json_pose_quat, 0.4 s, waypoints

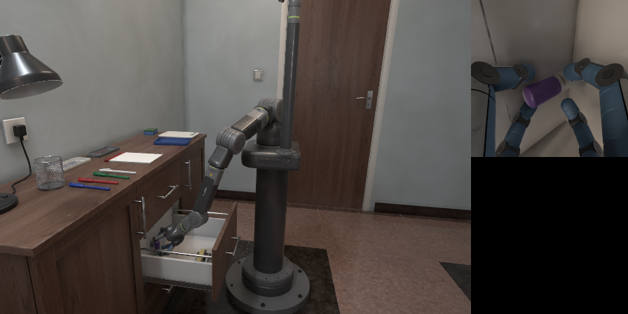R 489 354 413, 77 0 -64, -45 71 -54, 48, tips 0 -32 146, 32 0 147, 0 32 146, -32 0 146. Camera -62 1479 1164, 17 -95 -26, -98 -18 2
{"arm": {"position": [0.489, 0.354, 0.413], "rotation": [0.391, -0.345, 0.837, -0.164], "gripper": 0.048, "thumb": [0.000, -0.032, 0.146], "index": [0.032, 0.000, 0.147], "middle": [0.000, 0.032, 0.146], "ring": [-0.032, 0.000, 0.146]}}

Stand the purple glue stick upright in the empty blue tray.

{"arm": {"position": [0.489, 0.355, 0.413], "gripper": 0.039, "thumb": [0.000, -0.028, 0.146], "index": [0.027, 0.000, 0.147], "middle": [0.000, 0.028, 0.146], "ring": [-0.027, 0.000, 0.146]}}
